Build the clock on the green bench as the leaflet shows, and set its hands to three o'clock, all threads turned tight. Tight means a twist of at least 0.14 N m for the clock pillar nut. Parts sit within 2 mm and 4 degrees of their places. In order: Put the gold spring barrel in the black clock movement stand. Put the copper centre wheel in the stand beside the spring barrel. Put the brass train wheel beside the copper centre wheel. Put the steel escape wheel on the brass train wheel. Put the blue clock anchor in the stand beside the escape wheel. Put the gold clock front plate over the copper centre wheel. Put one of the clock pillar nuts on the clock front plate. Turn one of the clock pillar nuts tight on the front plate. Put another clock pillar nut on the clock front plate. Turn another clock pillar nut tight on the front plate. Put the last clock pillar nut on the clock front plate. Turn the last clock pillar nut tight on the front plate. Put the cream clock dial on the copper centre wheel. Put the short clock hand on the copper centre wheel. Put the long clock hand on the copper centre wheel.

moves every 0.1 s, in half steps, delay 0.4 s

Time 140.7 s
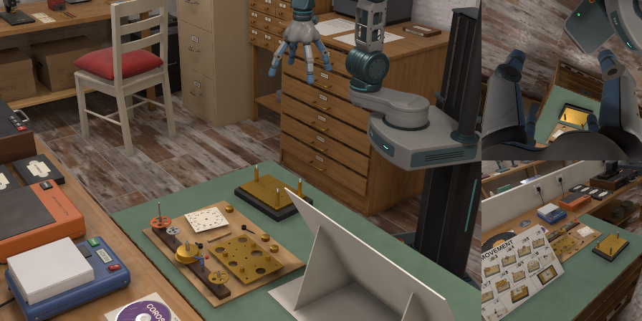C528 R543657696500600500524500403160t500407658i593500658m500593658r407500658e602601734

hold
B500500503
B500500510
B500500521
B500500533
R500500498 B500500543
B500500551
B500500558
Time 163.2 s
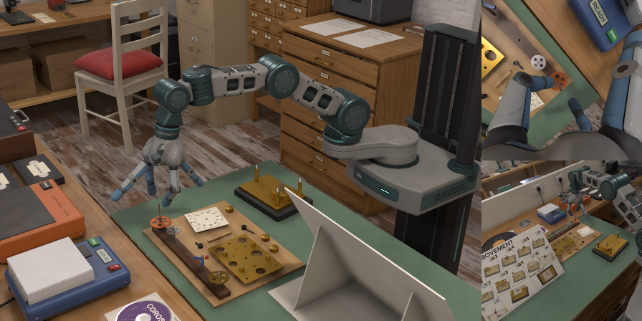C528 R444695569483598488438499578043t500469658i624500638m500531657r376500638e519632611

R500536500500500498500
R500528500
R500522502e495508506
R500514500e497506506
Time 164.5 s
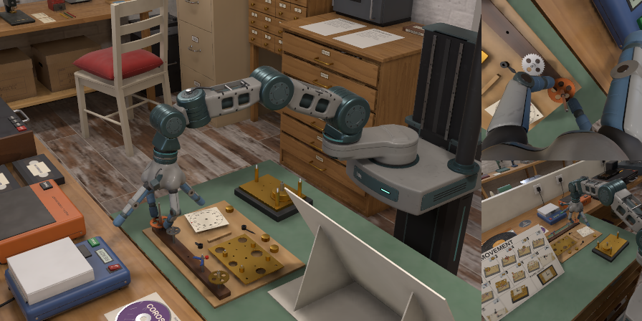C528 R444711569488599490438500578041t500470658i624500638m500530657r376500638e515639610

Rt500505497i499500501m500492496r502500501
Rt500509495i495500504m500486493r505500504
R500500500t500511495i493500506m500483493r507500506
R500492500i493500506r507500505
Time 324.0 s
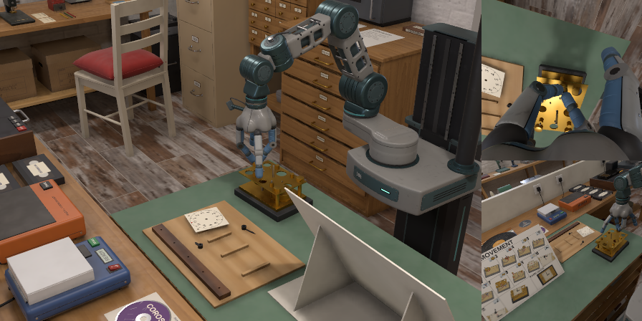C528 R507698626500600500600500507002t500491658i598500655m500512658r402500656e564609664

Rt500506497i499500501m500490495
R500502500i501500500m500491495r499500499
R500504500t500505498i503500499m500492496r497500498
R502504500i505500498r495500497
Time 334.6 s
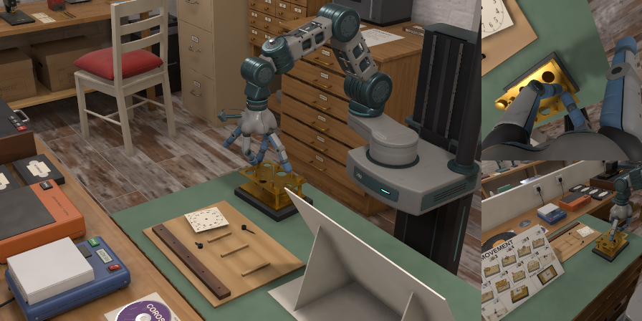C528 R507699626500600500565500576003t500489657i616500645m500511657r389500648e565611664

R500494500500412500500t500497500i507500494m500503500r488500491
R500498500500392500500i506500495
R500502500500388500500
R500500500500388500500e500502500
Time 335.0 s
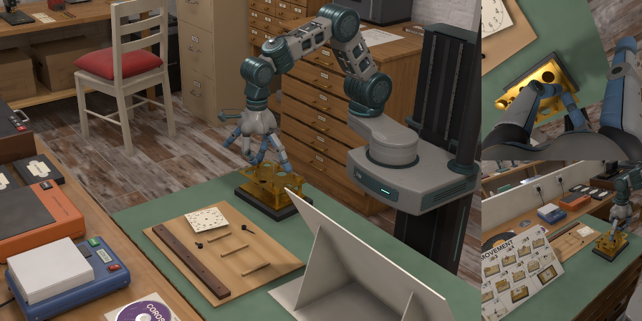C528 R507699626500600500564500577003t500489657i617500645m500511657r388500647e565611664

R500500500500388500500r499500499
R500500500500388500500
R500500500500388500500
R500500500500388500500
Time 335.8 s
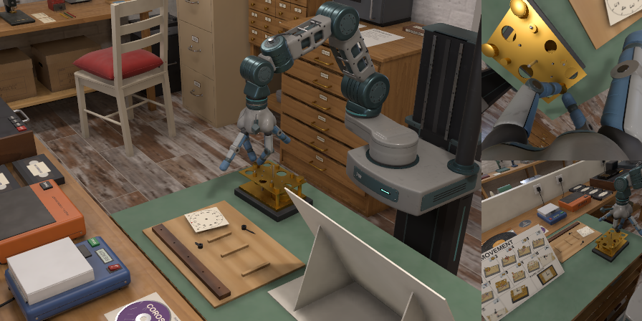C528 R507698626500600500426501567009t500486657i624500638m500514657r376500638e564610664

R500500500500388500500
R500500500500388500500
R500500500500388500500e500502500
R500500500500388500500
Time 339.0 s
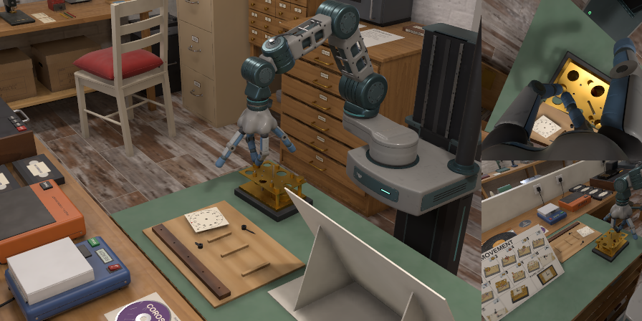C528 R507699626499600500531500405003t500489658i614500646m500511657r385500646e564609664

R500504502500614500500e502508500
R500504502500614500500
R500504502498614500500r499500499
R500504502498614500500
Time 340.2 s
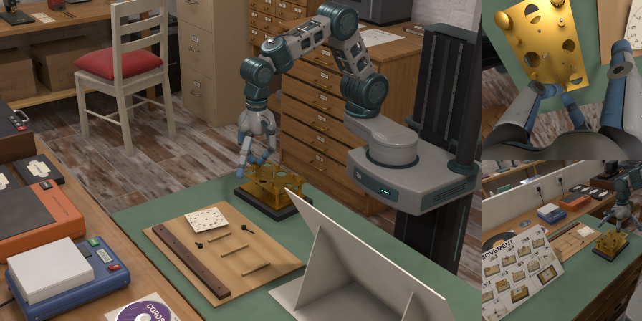C528 R507699626500600500415500552003t500489657i612500648m500511657r388500647e564610664

R500504502500614500500
R500504502500614500500
R500504502500606500500
R500504502500568500500
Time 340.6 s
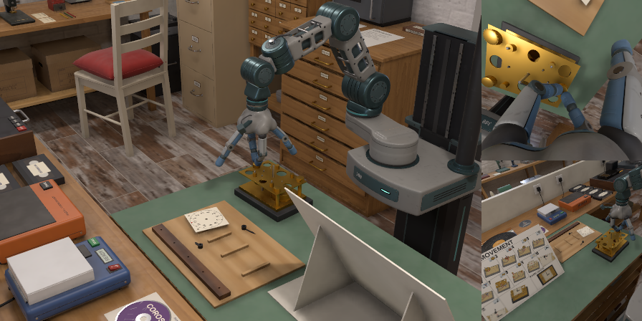C528 R507699626500600500479500598002t500489657i612500648m500511657r388500647e564610664

R500504502500528500500
hold
hold
R500500502r500500501
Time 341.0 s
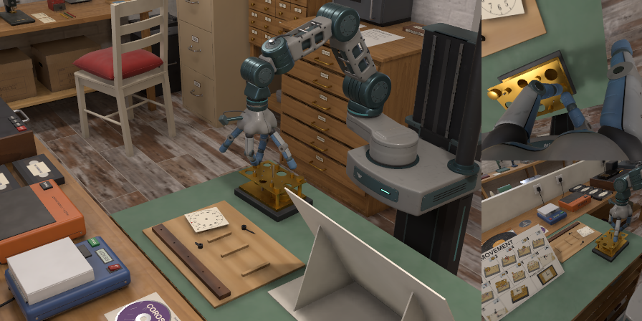C528 R507699626500600500555500583002t500489657i612500648m500511657r388500647e564611664

R500498502500492500500t500502499i503500498m500497499r497500499
R500496500500456500500t500499499i509500493m500501499r492500494
R500496500500414500500t500497500i512500491m500503500r491500493e502504500
R500498500500392500500m500504500r491500492
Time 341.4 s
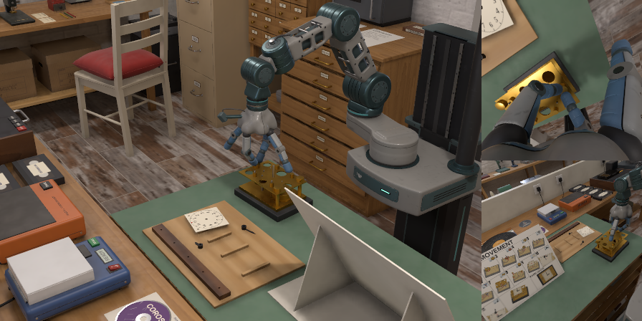C528 R507699626500600500565500576002t500489657i612500648m500511657r388500647e564611664

R500500500500388500500
R500500500500388500500i502500498
R500500500502388500500
R500500500502388500500
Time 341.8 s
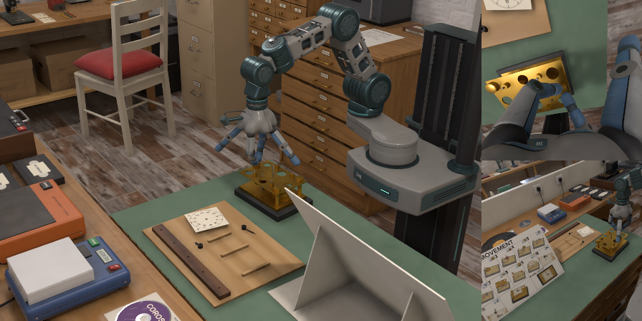C528 R507699626500600500529500596006t500487657i621500641m500512657r380500642e565611664

R500500498500388500500e502502500
R500500500500388500500
R500500500500388500500
R498500500500388500500
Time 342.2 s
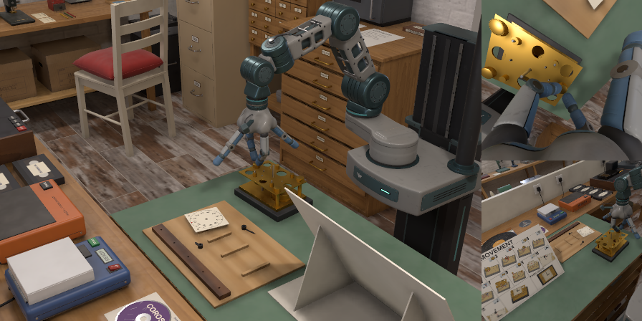C528 R507699626500600500450500586009t500486658i624500639m500514657r376500638e564610664

R498500500500388500500
R502500500500388500500e502502500
R502500498502388500500
R500500500502388500500
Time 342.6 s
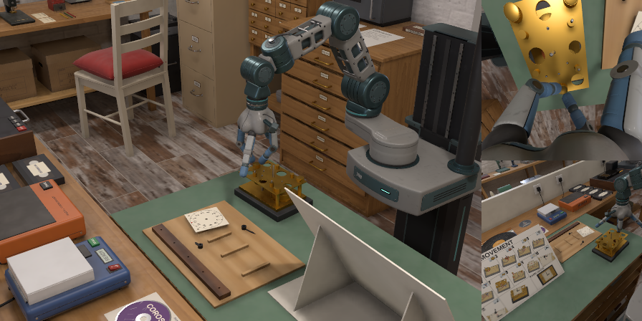C528 R507699626500600500403500522009t500486658i624500639m500514657r376500638e564610664

R498500500500388500500
R500502500500388500500
R500500500500388500500e502504500
R500498500502388500500
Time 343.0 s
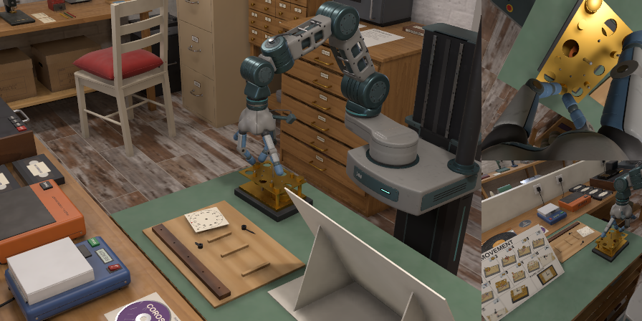C528 R507699626500600500417500444009t500486658i624500639m500514657r376500638e564610664

R500500500500388502500
R500500498500388502500
R500500500502388500500
R500500500502388500500
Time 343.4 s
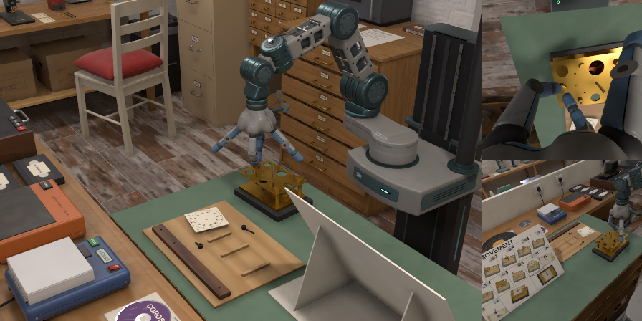C528 R507699626500600500484500401009t500486658i624500639m500514657r376500638e564610664

R500500500500388500500e500504500
R502500500500388500500
R502500500500388500500
R498500498500388502500
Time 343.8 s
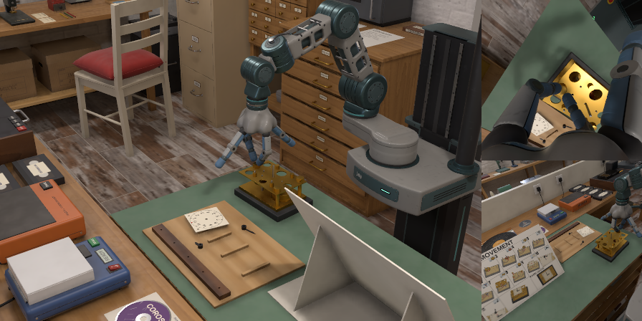C528 R507699626500600500562500421009t500486658i624500638m500514657r376500638e564609664

R498500500500396502500
R502502502500434500500
R502508500t500505500m500495500
R500508500502500500500
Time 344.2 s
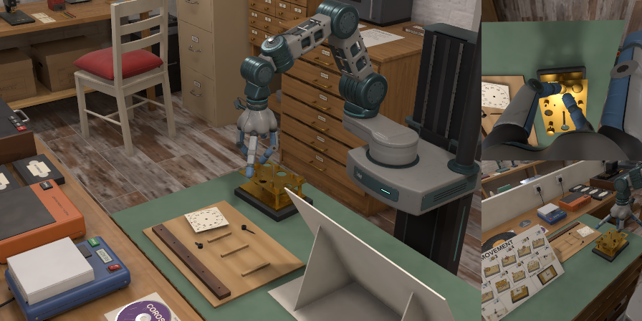C528 R507699626500600500600500491009t500486658i624500638m500514657r376500638e564609664

R500504500502514500500t500505500
R502506500500552500500t500505500m500495500
R502506500500590500500t500502499m500497499e504506500
R502506502500610498500t500503497i498500502m500495497r503500502
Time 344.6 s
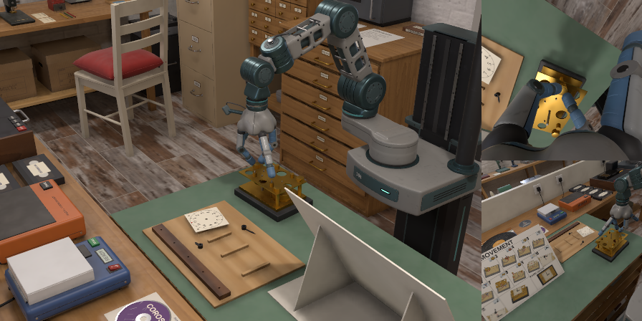C528 R507699626500600499595500530006t500488658i624500639m500513657r376500638e563608664

R502508500500614498500i496500504r504500504
R500506502500614498500i495500504r506500505
R500506502500614500500i496500504r507500505
R500506500500614500500e500508498
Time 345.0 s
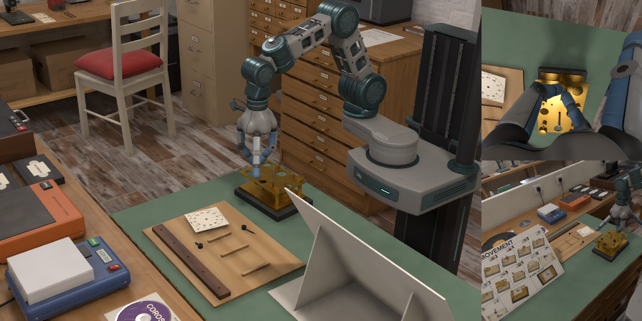C528 R507699626499600500599501487002t500490658i624500639m500511658r376500638e564609664

R502506500500614500500i496500503r506500504
R502506500500614500500i498500501
R500506500500614498500
R500506500498614498500i497500502r502500502
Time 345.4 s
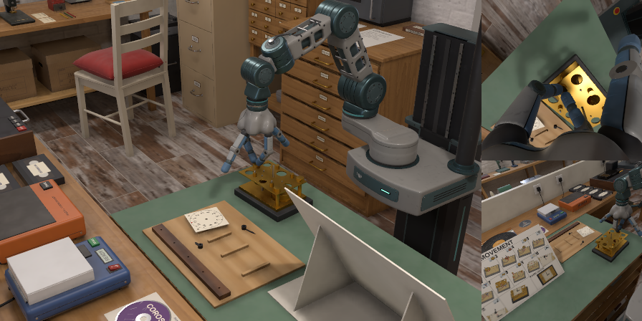C528 R507699626499600500559500419002t500490657i619500643m500511657r383500644e564609664

R500506500498614500500i495500503e500506500
R500506500500612500500
R500506500500614498500
R500506500498614498500
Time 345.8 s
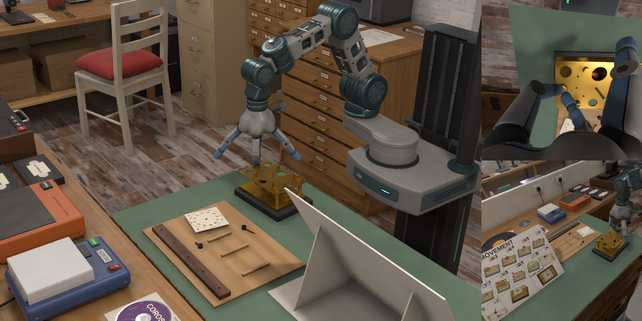C528 R507699626500600501481500402002t500490657i616500645m500511657r388500647e564609664

R500506500498614500500
R500506500500614500500e502508500
R500506500500614500500
R500506500500614500500
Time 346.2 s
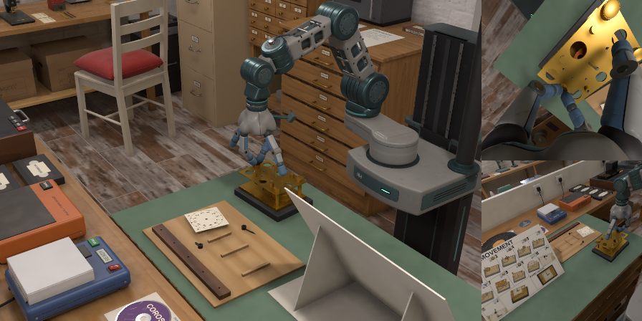C528 R507699626500600500416500446002t500490657i611500648m500511657r389500648e564610663

R500506500500614500500
R500506500498612500500
R500506500498612500500e502504502
R500506500500614500500
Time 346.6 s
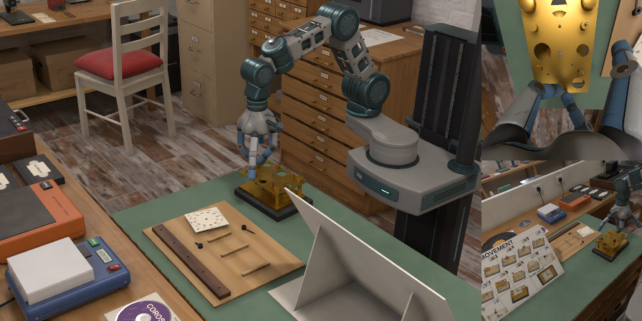C528 R507699626500600500403500524002t500490657i611500648m500511657r389500648e564611664

R500506500500614500500
R500506500500614500500
R500506502498614500500e500508500
R500506502498614500500
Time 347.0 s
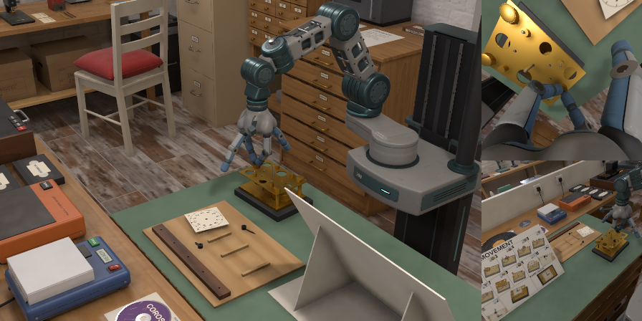C528 R507699626500600500450500587002t500490657i611500648m500511657r389500648e564610664

R500506502500606500500
R500506500500570498500
hold
R500506500500506500500
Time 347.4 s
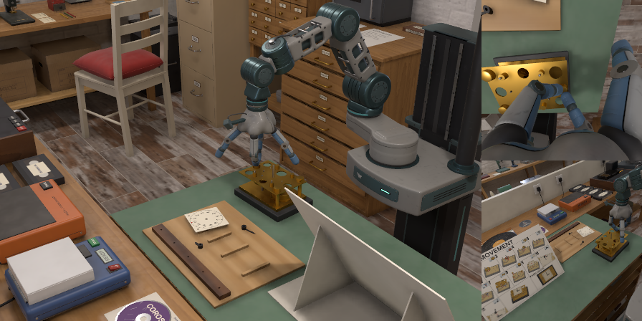C528 R507699626500600500529500596002t500490657i611500648m500511657r389500648e564611664

hold
hold
R500500500t500503499i502500499m500496498r499500499
R502496500500494500500t500501499i506500496m500499499r494500495
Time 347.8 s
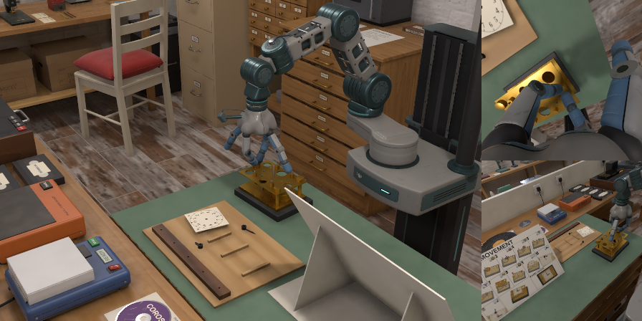C528 R507699626500600499565500576002t500490657i611500648m500511657r389500648e564611664

R502496502500456500500t500497500i511500492m500502500r489500491
R500496500500414500500t500497500i511500491m500503500r489500492
R500500500500394500500t500497501i507500494e500502500
R500500500500390500500t500498500i504500497r496500497
R502500500502388500500t500499500
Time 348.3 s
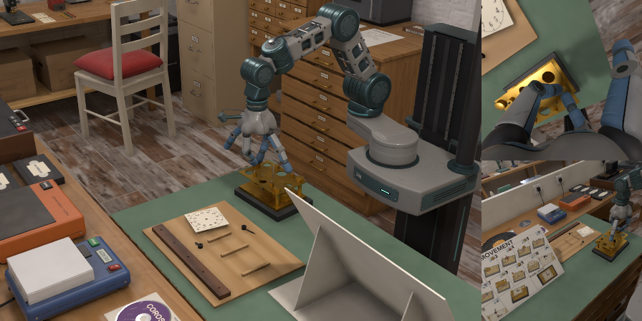C528 R507699626500600500563500577002t500489657i613500647m500511657r387500647e565611664

R498500500500388500500
R498502500500390500500
R500500500500390500500e502504500
R500498498500388500500
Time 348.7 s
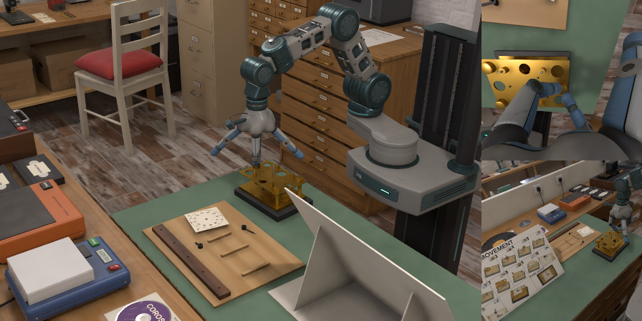C528 R507699626500600499499501600008t500486658i623500638m500513657r376500639e565611664

R500500500500388500500
R500500500500390500500
R500500500502390500500
R500500500502390502500
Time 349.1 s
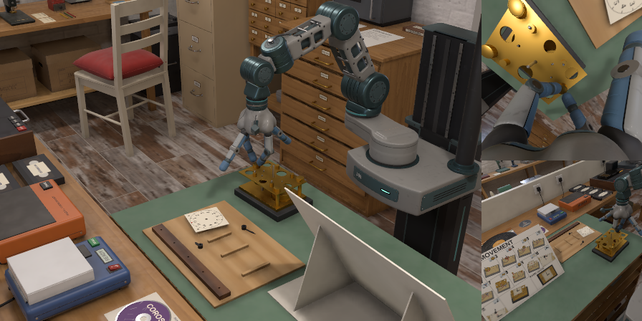C528 R507699626500600500427501568009t500486657i624500638m500514657r376500638e564610664

R500502500500390500500e502504500
R500500500500388500500
R500500500500388500500
R500500498502390500500
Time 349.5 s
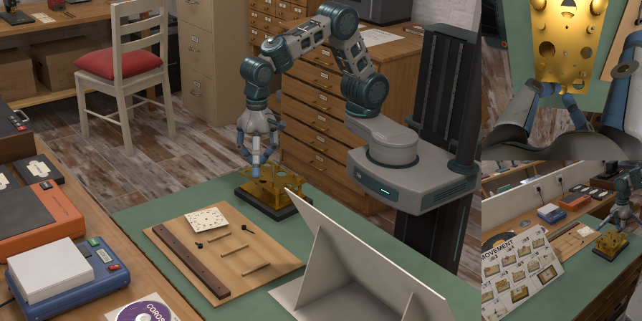C528 R507699626500600500400500494009t500486657i624500638m500514657r376500638e564610664

R500500500502390500500
R500500500500390500500
R500500500500390500500e502504500
R500500500500390500500
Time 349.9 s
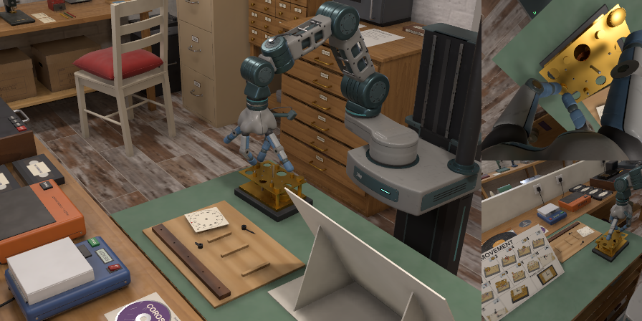C528 R507699626500600500436500423009t500486657i624500638m500514657r376500638e564610664

R502498500500388502500
R500500500500388502500
R500500500502390500500
R500500500502390500500
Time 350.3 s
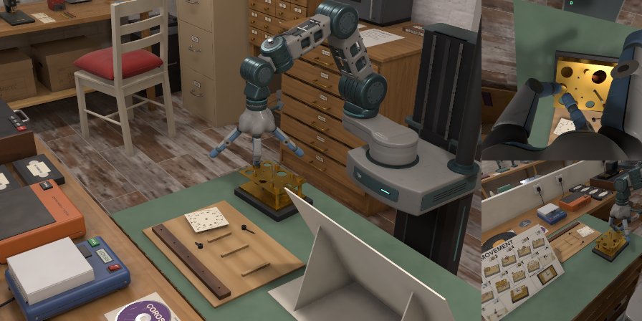C528 R507699626500600500510500401009t500486657i624500638m500514657r376500638e564609664

R500500500500390500500
R500500500500388500500e502506500
R500500500500396502500
R502504500500434502500
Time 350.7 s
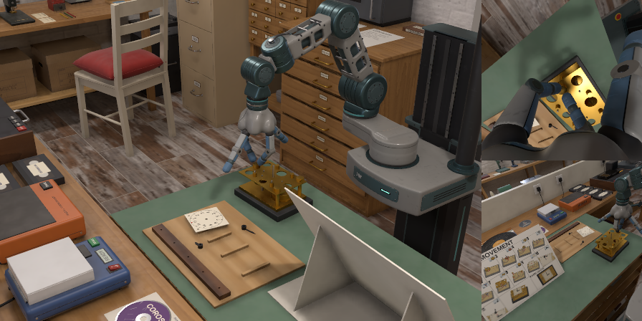C528 R507699626500600500579500439009t500486657i624500638m500514657r376500638e564609664

R500508500t500505500m500496500
R500506500500500500500
R500504500500514500500t500505500m500496500
R500504500500550498500t500505500m500495500
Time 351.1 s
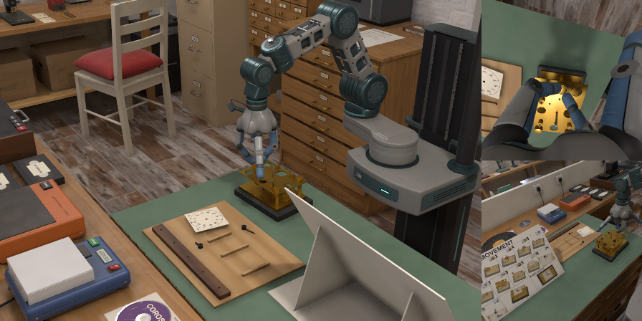C528 R507699626500600500599500514009t500486657i624500638m500514657r376500638e564609664

R502506500500586498500t500502499m500498499
R502506500500604498500t500503497i498500502m500495497r502500502
R502506500500608500500t500503497i496500504r504500504
R500506500500608498500i495500505r505500505e500504500
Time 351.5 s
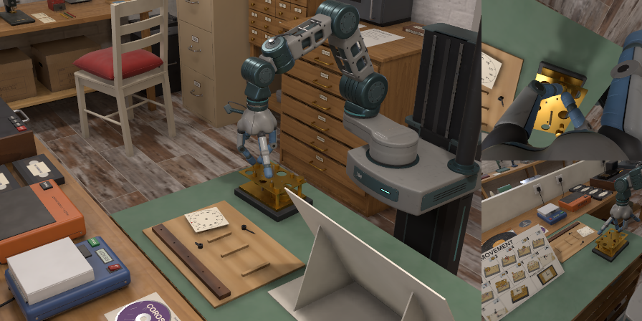C528 R507699626499600499598501521002t500490658i624500638m500511657r376500638e564609664

R500504500500608498500i495500504r505500504
R500504500500608498500
R500504500500608500500
R502504500500608500500i495500503r505500503e500506498
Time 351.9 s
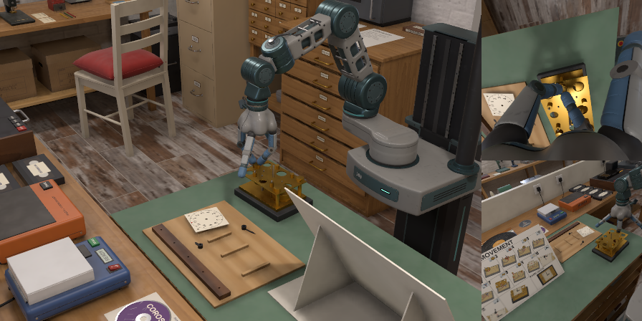C528 R507699626499600500590500456002t500489658i623500640m500510657r377500640e564609664

R500504500500608498500i494500504r506500504
R500504502500608498500
R502504500500608498500
R502504500500608500500
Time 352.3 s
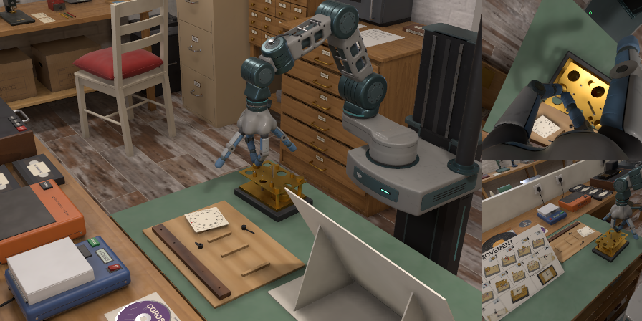C528 R507699626499600500534500406002t500489657i618500644m500511657r382500644e564609664

R502504500500606500500e504506500
R502504500498608500500
R502504500498608500500
R500504500500608498500
